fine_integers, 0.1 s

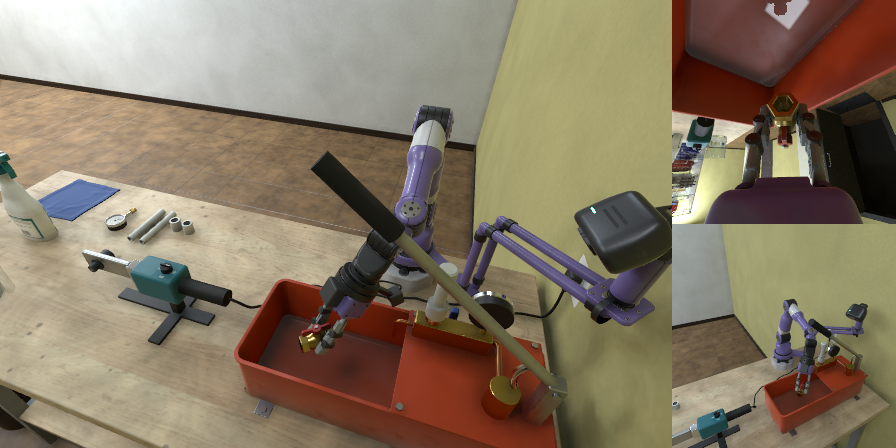R 330 180 163, 50 -4 -87, 9 100 1, 27. Camera 471 497 684, -36 -69 -63, -89 45 2
33040,17993,16294,1259,26145,-244,2688

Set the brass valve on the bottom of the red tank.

34351,17048,13913,1264,26146,-252,35
